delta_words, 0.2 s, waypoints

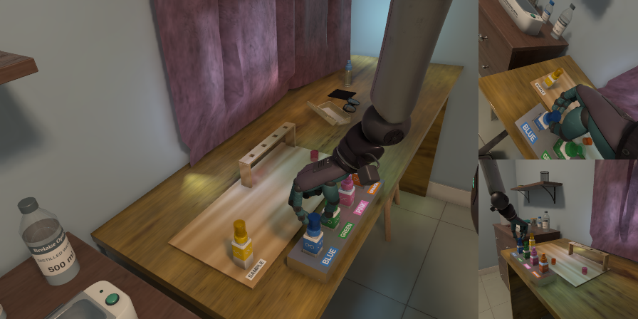R 104 505 556, 0 100 0, -97 0 24, 21, tips 15 27 124, 24 62 126, 6 63 126, -10 43 56, -22 42 51. Base. Camera 635, -5 54 84, 100 9 0

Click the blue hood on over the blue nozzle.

R right 1 up 20 away 11 cw 3 open 12t500493500i499510500m500508500r500498504l501498503 B500500500
